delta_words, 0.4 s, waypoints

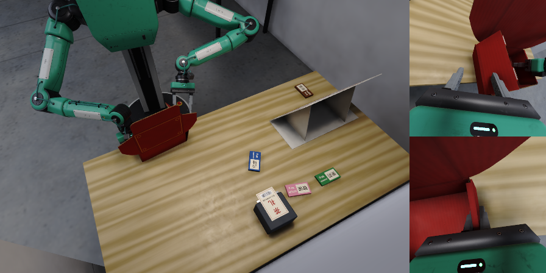R -351 971 571, 16 93 -33, -86 -3 -50, 9. L -137 885 760, -3 64 -77, -94 -28 -19, 66. Base. Camera 1777, -3 83 55, 100 3 0

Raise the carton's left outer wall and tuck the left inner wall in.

R left 2 down 2 near 1 tipleft 1 close 4 L left 30 down 13 near 46 tipaway 9 cw 7 tipleft 15 close 10 B499500500
